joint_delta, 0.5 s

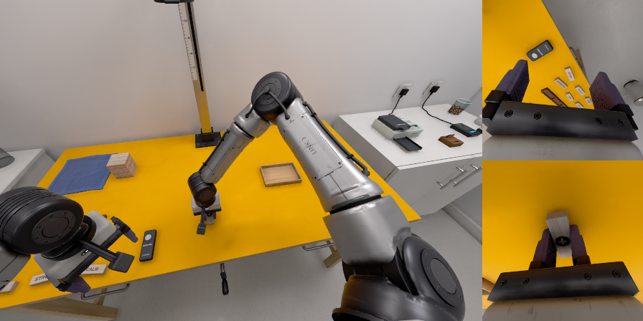R joints -65 141 29 111 96 -42 107, 466 -286 25, 0 0 -100, 75 66 0, 24. L joints 94 13 -84 92 94 -97 80, 499 -26 234, 0 0 -100, 0 100 0, 94. Torso joints 278. Base. Camera 201 -70 631, 36 -61 -71, -86 -50 0

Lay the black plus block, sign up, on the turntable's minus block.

R672380450585543403412490 B500500500
